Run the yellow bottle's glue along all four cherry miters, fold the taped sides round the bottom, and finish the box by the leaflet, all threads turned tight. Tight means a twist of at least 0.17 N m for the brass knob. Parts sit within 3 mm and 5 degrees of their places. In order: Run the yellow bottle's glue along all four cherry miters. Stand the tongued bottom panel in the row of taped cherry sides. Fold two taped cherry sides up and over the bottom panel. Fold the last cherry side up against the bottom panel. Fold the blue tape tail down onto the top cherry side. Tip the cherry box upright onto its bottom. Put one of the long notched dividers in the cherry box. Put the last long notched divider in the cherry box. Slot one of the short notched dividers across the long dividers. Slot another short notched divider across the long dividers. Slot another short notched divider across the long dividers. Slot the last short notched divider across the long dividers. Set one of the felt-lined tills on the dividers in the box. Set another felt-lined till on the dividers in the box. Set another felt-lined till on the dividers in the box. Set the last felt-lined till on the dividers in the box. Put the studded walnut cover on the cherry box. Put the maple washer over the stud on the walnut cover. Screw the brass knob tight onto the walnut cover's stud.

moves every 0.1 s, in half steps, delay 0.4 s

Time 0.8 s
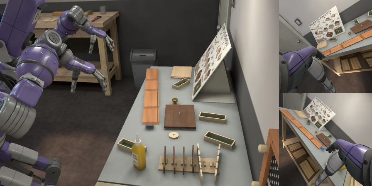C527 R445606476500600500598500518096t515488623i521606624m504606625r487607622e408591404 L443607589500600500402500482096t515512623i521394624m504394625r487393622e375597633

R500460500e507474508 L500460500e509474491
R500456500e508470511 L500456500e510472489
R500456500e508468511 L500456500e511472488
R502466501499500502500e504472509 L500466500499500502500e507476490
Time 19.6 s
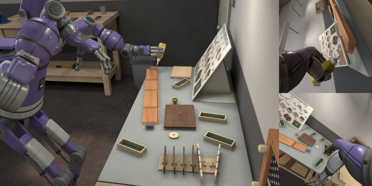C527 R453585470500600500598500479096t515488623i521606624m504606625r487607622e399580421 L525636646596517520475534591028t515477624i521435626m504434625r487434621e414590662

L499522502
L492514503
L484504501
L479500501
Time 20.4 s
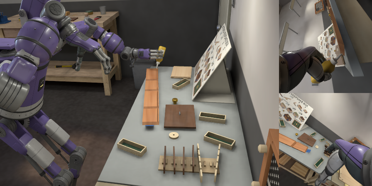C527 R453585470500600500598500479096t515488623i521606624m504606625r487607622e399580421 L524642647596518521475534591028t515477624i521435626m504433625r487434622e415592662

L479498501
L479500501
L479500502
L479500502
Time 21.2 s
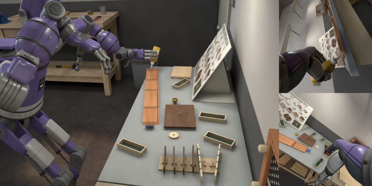C527 R453585470500600500598500479096t515488623i521606624m504606625r487607622e399580421 L515641647596518520475534591028t515477624i521435626m504433625r487434622e410587664

L495450488
L496458451
L494478411
L493492391
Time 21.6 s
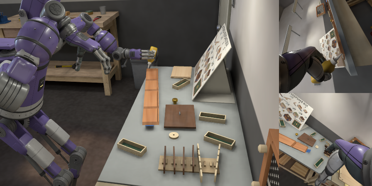C527 R453585470500600500598500479096t515488623i521606624m504606625r487607622e399580421 L510641647596518520475534591028t515477624i521435626m504433625r487434622e407583664

L492498388
L491498390
L492500388
L493508400
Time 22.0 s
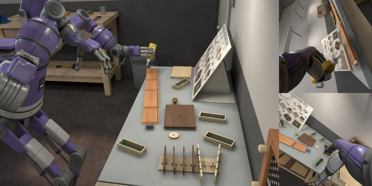C527 R453585470500600500598500479096t515488623i521606624m504606625r487607622e399580421 L509634638596518520475534591028t515477624i521435626m504433625r487434622e405581665

L495518419
L497528453
L498532483
L498532499
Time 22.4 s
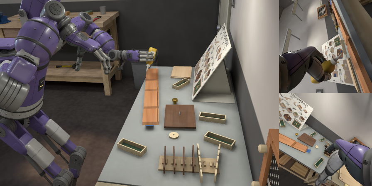C527 R453585470500600500598500479096t515488623i521606624m504606625r487607622e400580421 L508633615596518520475534591028t515477624i521435626m504433625r487434622e410585664

L500528500
L509516500
L516506499t499487497m500502499r501502499
L521500499
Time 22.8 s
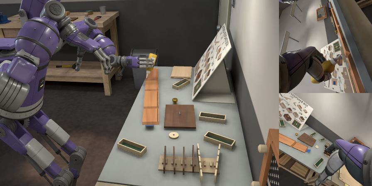C527 R453585470500600500598500479096t515488623i521606624m504606625r487607622e400580421 L508639603596518520475534591028t515477624i521435626m504433625r487434622e415593662

L521498498
L522498500
L521498499
L521500499
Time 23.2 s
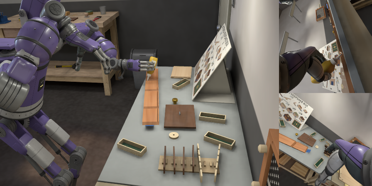C527 R453585470500600500598500479096t515488623i521606624m504606625r487607622e399580421 L509642603596518520475534591028t515477624i521435625m504433625r487434622e417596661

L521500498
L521500498e514502494
L521498498
L521498499t501486497r500501500
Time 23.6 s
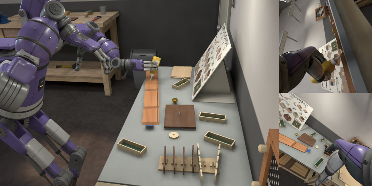C527 R453585470500600500598500479096t515488623i521606624m504606625r487607622e399580421 L514642603596517520475534591028t515478624i521435625m504434625r488434621e419597660

L521500499
L519500498
L519496498
L513476497
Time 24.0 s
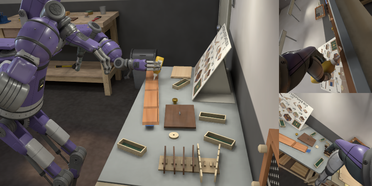C527 R453585470500600500598500479096t515488623i521606624m504606625r487607622e400580421 L518642603596517520475534591028t515478624i521435625m504434625r488434621e421598659

L504458493
L497458467
L494470436
L495486414
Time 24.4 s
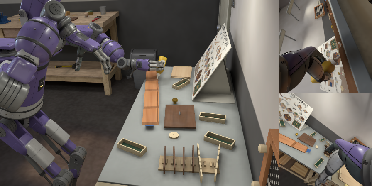C527 R453585470500600500598500479096t515488623i521606624m504606625r487607622e400580421 L522642602596518520475534591028t515478624i521435625m504434625r488434621e423600657

L494492407
L492496406
L492500410e546532458
L494514429e540528462
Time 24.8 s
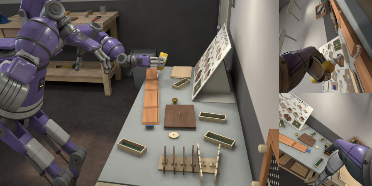C527 R453585471500600500598500479096t515488623i521606624m504606625r487607622e400580421 L523635596596518520475534591028t515478624i521435625m504434625r488434621e424599657

L497524453
L498522479
hold
hold
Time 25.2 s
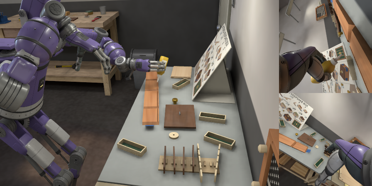C527 R453585470500600500598500479096t515488623i521606624m504606625r487607622e400580421 L521634574596518520475534591028t515478624i521435625m504434625r488434621e435608648

hold
L501510498
L501520498
L501524498
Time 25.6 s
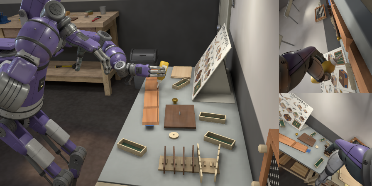C527 R453585470500600500598500479096t515488623i521606624m504606625r487607622e400580421 L521637570596518520475534591028t515478624i521435625m504434625r488434621e437610646

L498520499
L491514500
L484506501
L481500502
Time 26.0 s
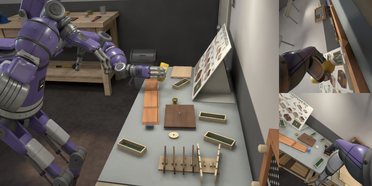C527 R453585470500600500598500479096t515488623i521606624m504606625r487607622e400580421 L521640570596518520475534591028t515478624i521435625m504434625r488434621e437611645

L479498502
L479500502
L479500501
L479500501
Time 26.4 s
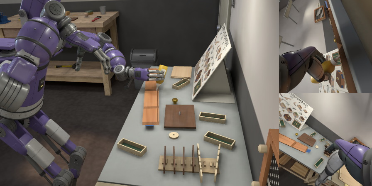C527 R453585470500600500598500479096t515488623i521606624m504606625r487607622e400580421 L519642570596518520475534591028t515478624i521435625m504434625r488434621e436613645

L479498502
L479500502
L479500501
L479500501
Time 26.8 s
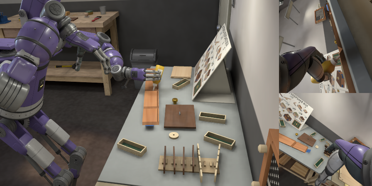C527 R453585470500600500598500479096t515488623i521606624m504606625r487607622e400580421 L515642570596518520475534591028t515478624i521435625m504434625r488434621e434612647

L479500501
L479500502
L479494501t502486498i499510497
L487472498
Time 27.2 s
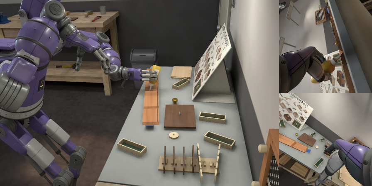C527 R453585470500600500598500479096t515488623i521606624m504606625r487607622e400580421 L510642570596518520475534591028t515478624i521435625m504434625r488434621e433612648

L496450487e508480502
L497456449e531502475
L494476411e552534443
L492490388e559554420
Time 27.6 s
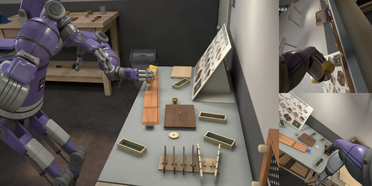C527 R453585470500600500598500479096t515488623i521606624m504606625r487607622e400580421 L506640570596518520475534591028t516478625i521435625m504434625r488434621e431611650

L493496386e556554409
L492496388501500498500e550550402
L490500389e546544398
L490506401
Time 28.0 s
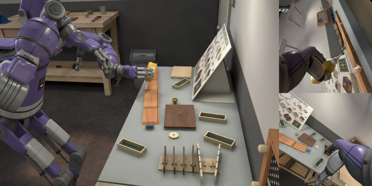C527 R453585470500600500598500479096t515488623i521606624m504606625r487607622e399580421 L505634555596518520475534591028t516478625i520435625m504434625r488434621e440616640

L493514418t500486497m500501500
L497526453
L498532481
L500532500
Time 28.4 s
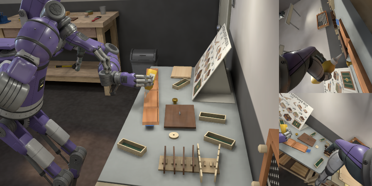C527 R453585470500600500598500479096t515488623i521606624m504606625r487607622e400580421 L504634534596517520475534591028t516478625i520435625m504434625r488434621e448624624

L501530503
L508516502e502496501
L516506499
L521500499
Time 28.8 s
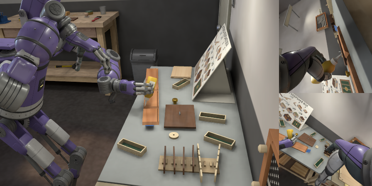C527 R453585470500600500598500479096t515488623i521606624m504606625r487607622e400580421 L503639525596517520475534591029t516478625i520435625m504433625r488434621e450630613

L521500498
L521498499
L521498499
L521500499
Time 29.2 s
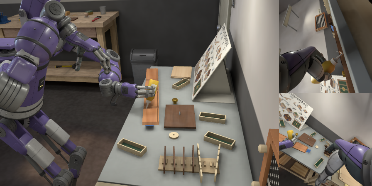C527 R453585470500600500598500479096t515488623i521606624m504606625r487607622e399580421 L506642526597517520475534591029t516478625i520435625m504433625r488434621e450630613

L521500498
L521500498
L521498498
L519498498
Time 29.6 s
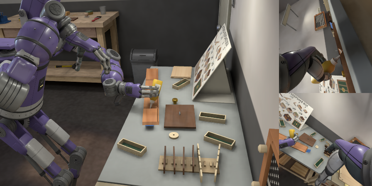C527 R453585470500600500598500479096t515488623i521606624m504606625r487607622e399580421 L510642525596517520475534591029t516478625i520435625m504433625r488434621e450629612

L519500498
L521500499
L521496499
L512484499e510486498
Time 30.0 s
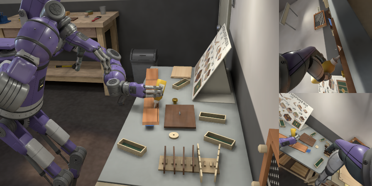C527 R453585470500600500598500479096t515488623i521606624m504606625r487607622e399580421 L515642525596517520475534591029t516478625i520435625m504433625r488434621e451628611

L504470500t499486497i500510497
L500462500
L498466499
L500476500
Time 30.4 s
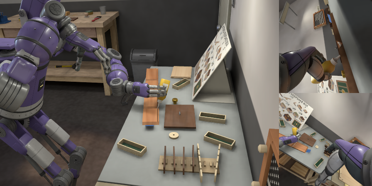C527 R453585470500600500598500479096t515488623i521606624m504606625r487607622e399580421 L519642525596517520475534591029t516478625i520435625m504433625r488434621e452627610

hold
hold
hold
L500462500
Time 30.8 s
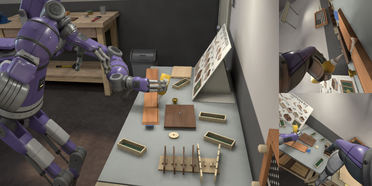C527 R453585470500600500598500479096t515488623i521606624m504606625r487607622e399580421 L519634525597517520475534591028t515478625i521435625m504433625r488434621e454624611

L500430500e518466505
L500442500
hold
L500498500
Lt501486497r499501500
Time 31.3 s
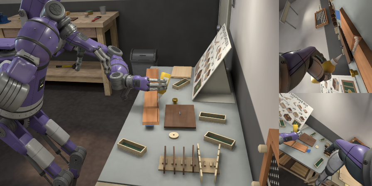C527 R453585470500600500598500479096t515488623i521606624m504606625r487607622e399580421 L519632525596517520475534591028t515478625i521435625m504433625r488434621e455623611

hold
B500498500
B500494500
B500489500
B500485500
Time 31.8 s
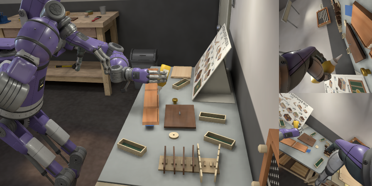C527 R453585470500600500598500479096t515488623i521606624m504606625r487607622e399580421 L519624525596517520475534591028t515478625i521435625m504433625r488433622e457619612

Lt501486497r500502499 B500481500
B500478500
B500475500
B500472500
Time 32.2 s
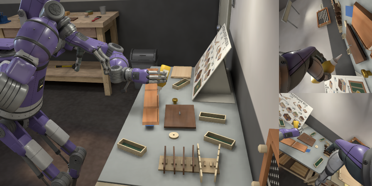C527 R453585469500600500598500479096t515488623i521606624m504606625r487607622e399580419 L519624523597517520475534591028t515478625i521435625m504433625r487433622e456619610

B500468500
B500466500
B500464500
B500462500
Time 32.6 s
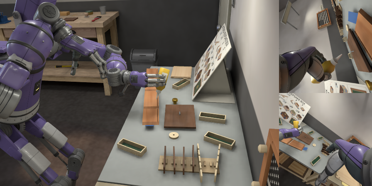C527 R451585460500600500598500479096t515488623i521606624m504606625r487607622e397580410 L517624514597517520475534591028t515478625i521435625m504433625r487434621e454619601

B500460500
B500461500
B500461500
B500461500
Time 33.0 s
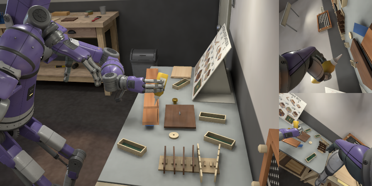C527 R447585444500600500598500479096t515488623i521606624m504606625r487607622e393580393 L513624499597517520475534591028t515478625i521435625m504433625r487434621e450619583

B500461500
B500463500
B500465500
B499467500
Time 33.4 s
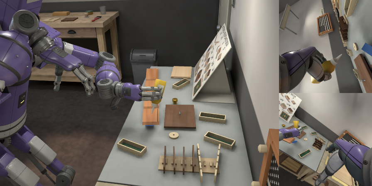C527 R444585430500600500598500479096t515488623i521606624m504606625r487607622e391580381 L510624484597517520475534591028t515478625i521435625m504433625r487434621e448619571

B499469500
B500473500
B500475500
B500479500
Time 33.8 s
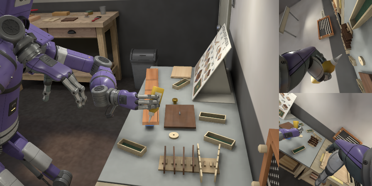C527 R441585414500600500598500479096t515488623i521606624m504606625r487607622e387580365 L507624468597517520475534591028t515478625i521435625m504433625r487434621e444619556

B500483500
B500487500
B500492500
B500496500
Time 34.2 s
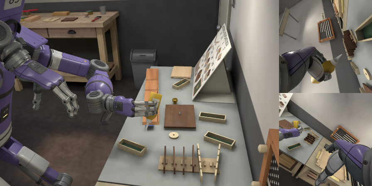C527 R438585402500600500598500479096t515488623i521606624m504606625r487607622e384580353 L504624457596517520475534591028t515478625i521435625m504433625r487434621e442619544

hold
hold
hold
hold
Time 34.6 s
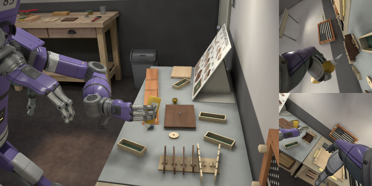C527 R437585397500600500598500479096t515488623i521606624m504606625r487607622e383580348 L503624451596517520475534591028t515478625i521435625m504433625r487434621e440619538

L499500497497500501500
L496500494485498503500
L493500487471496508500
L492500485465496511500
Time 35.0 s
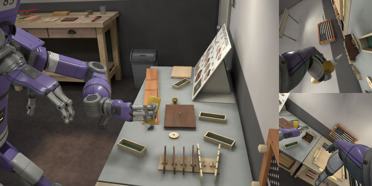C527 R437585397500600500598500479096t515488623i521606624m504606625r487607622e383580348 L503624451597517520475534591028t515478625i521435625m504433625r487434621e440619538

L491500482462496512500
L493500483463496510500e494522477
L491500482463496510500t500486497r501500500
L492498485465494511500
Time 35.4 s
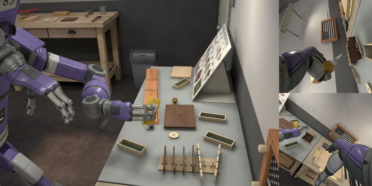C527 R437585397500600500598500479096t515488623i521606624m504606625r487607622e383580347 L502625449595523519472545585028t515478625i521435625m504433625r487434621e439622536

L490500484464494513500
L492500485463496510500
L492502485463496510500e487520477
L492500485462496512500e488518476
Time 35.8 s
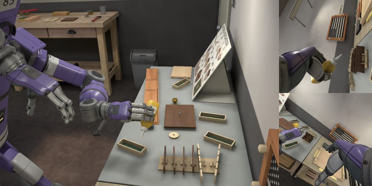C527 R437585397500600500598500479096t515488623i521606624m504606625r487607622e383580347 L500625445593535513466564569028t515478625i521435625m504433625r487434621e438627532

L492500485463496510500e488520476
L492502485463496510500e486524475
L492500485465494511500e485522472
L492500485462494512500e483520471
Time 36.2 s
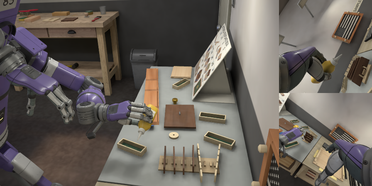C527 R437585397500600500598500479096t515488623i521606624m504606625r487607622e383580347 L498626442589546506458576549028t515478625i521435625m504433625r488433621e435632526

L490502484463496510500e484520474
L492504485463496510500e483520476
L492502485463496510500
L492500485463496510500
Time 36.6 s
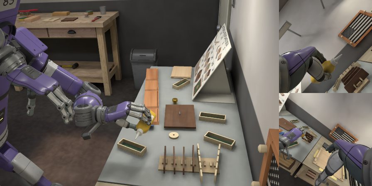C527 R437585397500600500598500479096t515488623i521606624m504606625r487607622e383580347 L496626438585553495450583525028t515478625i521435625m504433625r488433621e432637521

L492502485465496511500
L492504485464494513500
L492502485462494512500e482514475
L492502485463496510500e482512477
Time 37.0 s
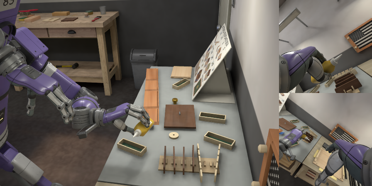C527 R437585397500600500598500479096t515488623i521606624m504606625r487607622e383580347 L495627434581556483443582501028t515478625i521435625m504433625r488433621e429641516

L491502486463496510500t502486497e481512477
L489504486465496511500e479514476
L492504485465494511500e480512474
L492504485463494510500
